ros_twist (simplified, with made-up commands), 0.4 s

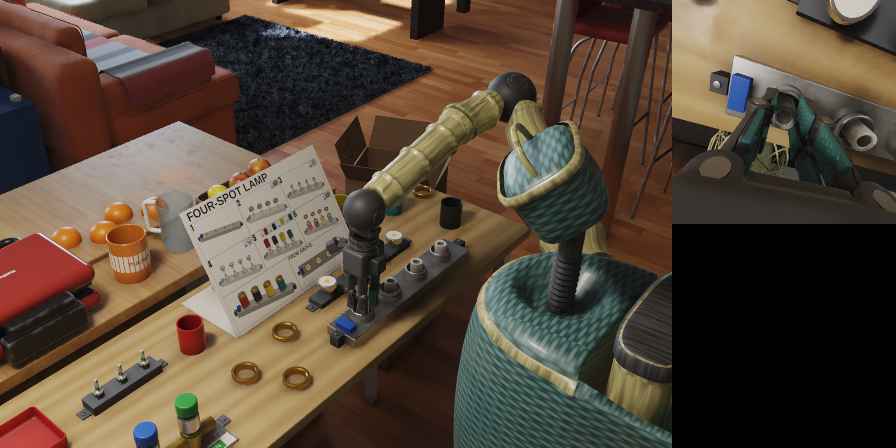R 500 -41 71, 1 0 -100, 2 -100 0, 24. Base. Camera -328 1011 1120, 55 -64 -54, -76 -65 -1

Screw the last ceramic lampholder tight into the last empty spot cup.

twist: {linear: {x: 0.000, y: -0.001, z: 0.002}, angular: {x: -0.01, y: 0.01, z: -0.76}}
gripper: {position: 0.000}
cmd_vel: {linear: {x: 0.000, y: 0.000}, angular: {z: 0.000}}
